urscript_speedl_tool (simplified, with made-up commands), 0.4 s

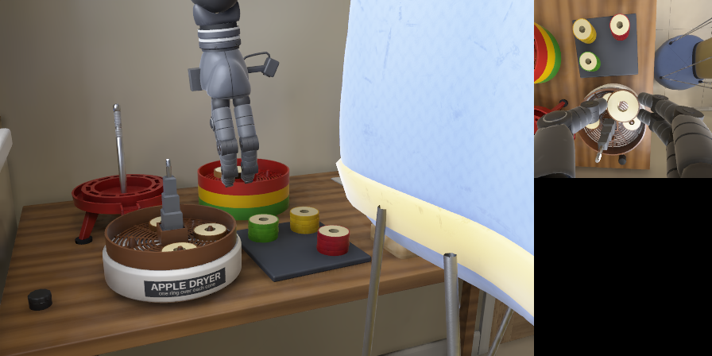R -54 207 771, 7 99 8, 28 6 -96, 48, tips 0 -37 177, 15 33 178, -15 34 178. Base. Camera 400, 0 28 96, 100 0 0

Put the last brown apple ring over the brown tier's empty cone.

speedl(in_tool([-0.178, -0.050, -0.127, -0.04, -0.09, -0.28]), a=5)
rq_move(199)
set_thumb([0.000, 0.000, 0.000])
set_index([0.000, 0.000, 0.000])
set_middle([0.000, 0.000, 0.000])
set_base([0.000, 0.000, 0.000])
